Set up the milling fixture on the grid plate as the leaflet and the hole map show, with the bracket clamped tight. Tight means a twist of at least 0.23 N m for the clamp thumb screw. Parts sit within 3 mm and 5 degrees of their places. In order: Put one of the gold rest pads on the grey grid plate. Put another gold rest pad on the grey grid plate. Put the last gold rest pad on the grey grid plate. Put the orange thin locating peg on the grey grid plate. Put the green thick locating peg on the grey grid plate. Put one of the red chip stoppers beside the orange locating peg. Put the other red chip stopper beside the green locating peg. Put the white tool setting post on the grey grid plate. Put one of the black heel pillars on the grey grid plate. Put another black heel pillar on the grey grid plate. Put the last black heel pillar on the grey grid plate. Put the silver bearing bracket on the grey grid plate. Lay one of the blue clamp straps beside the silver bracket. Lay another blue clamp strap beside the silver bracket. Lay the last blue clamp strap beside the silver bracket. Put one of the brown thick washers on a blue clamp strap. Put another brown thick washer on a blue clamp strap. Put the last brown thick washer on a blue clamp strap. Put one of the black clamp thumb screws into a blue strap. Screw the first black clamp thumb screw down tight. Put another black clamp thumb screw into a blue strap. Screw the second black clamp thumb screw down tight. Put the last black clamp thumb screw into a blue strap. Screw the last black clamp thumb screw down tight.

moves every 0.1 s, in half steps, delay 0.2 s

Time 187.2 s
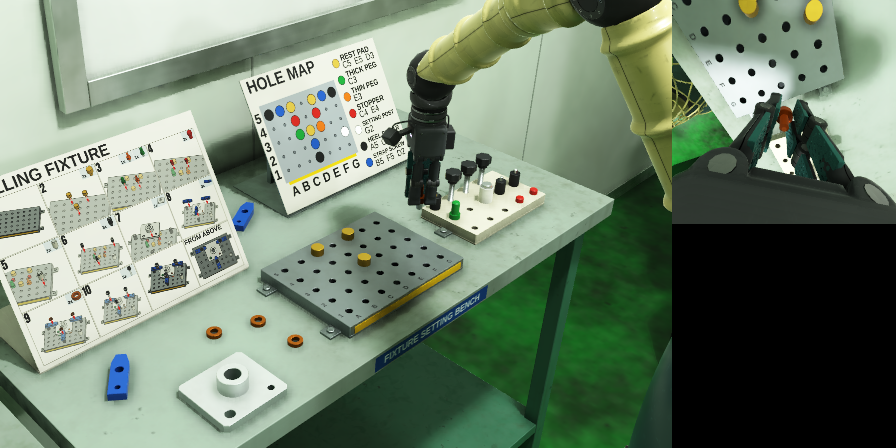C532 R546701596501600500481500598018e590574506

R457504460498462501500e503498495
R457510460499462502500
R460516464501464502500
R466528468500464500500
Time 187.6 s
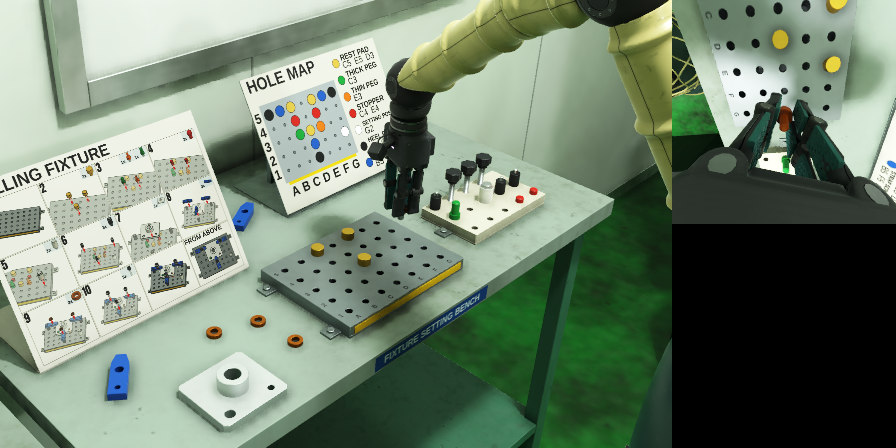C532 R538701588501600500457500590018e590573505

R472538475500464500500
R483546484500474500500
R494544495501486502500
R499530498
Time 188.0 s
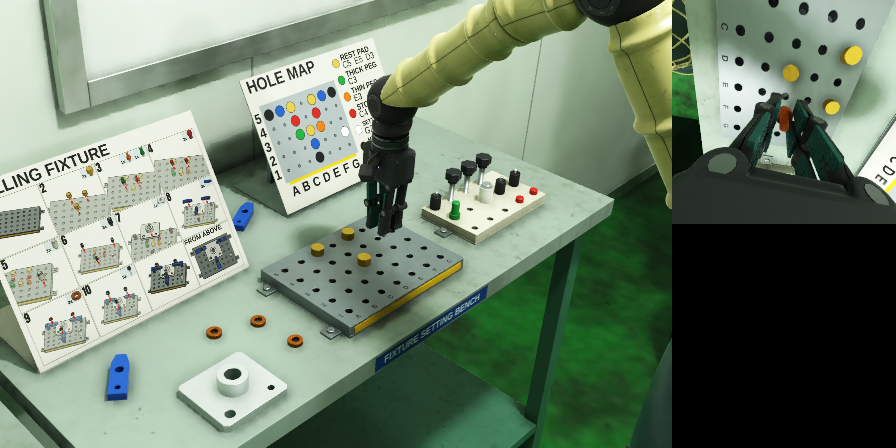C532 R530708581501600500432500573018e589575510

R502514499
R501504498500500500500
hold
hold
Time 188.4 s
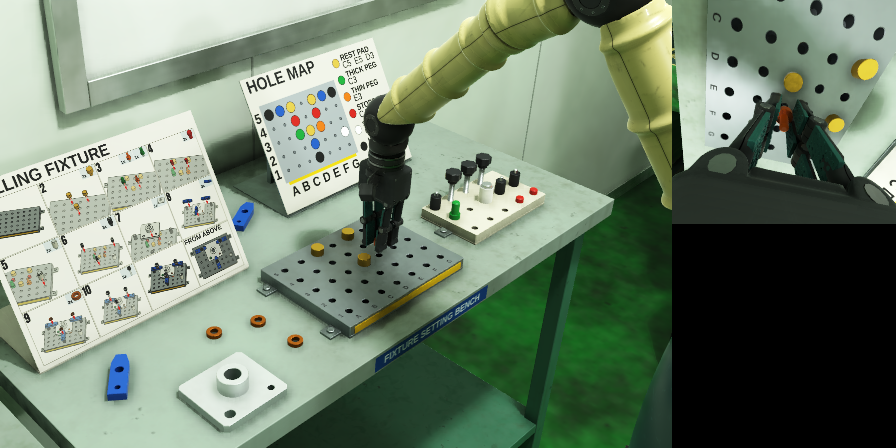C532 R530714581500600500429500571018e588576512

hold
R500500500
R500502500
R500506500e491504498
R499508498
R499508498
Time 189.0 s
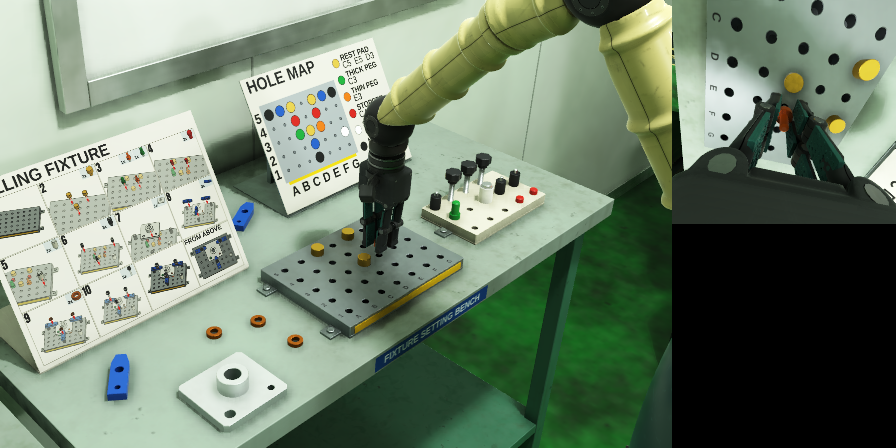C532 R530714581500600500429500571018e588576513

R500508500
R502508499
R500510500
R500508500
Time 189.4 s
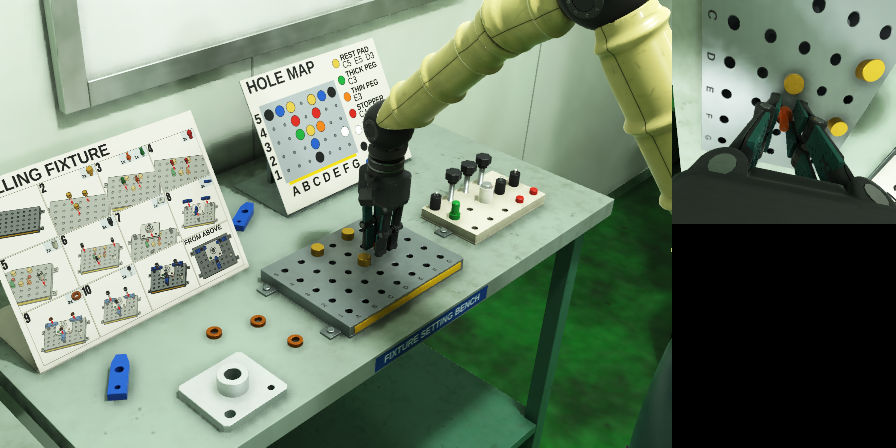C532 R530716581500600500429500571018e587577513

R500508500
R501508498
R501508498
R500506500
